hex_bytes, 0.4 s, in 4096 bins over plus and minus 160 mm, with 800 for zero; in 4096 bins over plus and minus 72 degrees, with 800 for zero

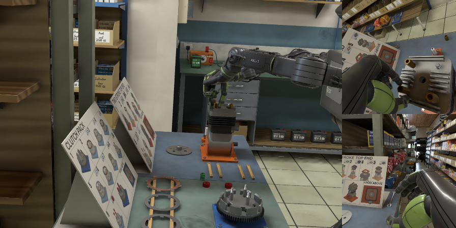R 216 397 1910, -48 62 -62, -85 -49 18, 47, tips 15 16 124, 21 78 126, 4 78 126, -13 78 122, -28 80 109. L 193 389 1563, -2 100 -2, 64 -1 -77, 11, tips 15 -28 124, 15 -65 125, 7 -43 74, -10 -40 66, -21 -39 59. Base. Camera 611, 1 27 96, 100 -5 0

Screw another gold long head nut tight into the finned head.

7FE7FE7FC8008008008318008008008008008008008008008008008008008008008227F87F77DF6AF73ED89800800800800800800800800800800800800800800800800800800
